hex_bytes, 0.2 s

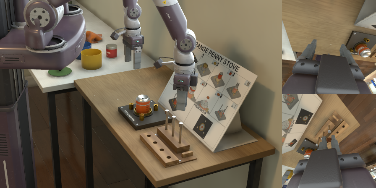R 145 701 1361, 0 100 0, -24 0 -97, 18. L -25 731 1802, 1 100 -1, 43 -1 -90, 80. Base. Camera 877, 1 44 90, 100 -1 0

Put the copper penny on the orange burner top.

68A64A7B97F680D673DEE8037E981E80080080024E800800800
